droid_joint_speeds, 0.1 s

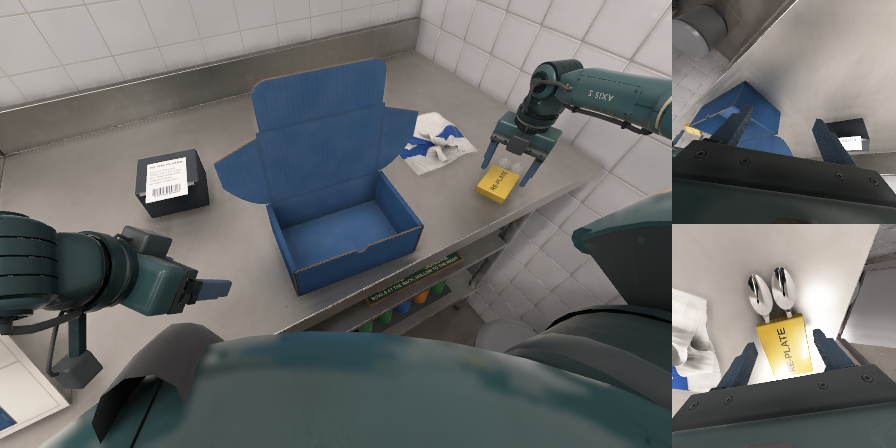R joints 70 73 -87 62 -87 73 -126, 430 -596 33, 0 0 -100, -91 -42 0, 78. L joints 98 43 -107 137 -119 59 57, 363 58 146, 35 -36 -87, 72 69 0, 84. Torso joints 486. Base. Head -24 51. Camera 99 -31 508, 57 -26 -78, -41 -91 0

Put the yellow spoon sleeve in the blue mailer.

[-0.08, -0.03, -0.01, -0.03, 0.03, -0.12, -0.02, 0.32, 0.00, 0.00, 0.00, 0.01, 0.00, 0.00, 0.00, 0.23, 0.000, 0.000, 0.000, 0.00, 0.00, 0.00]
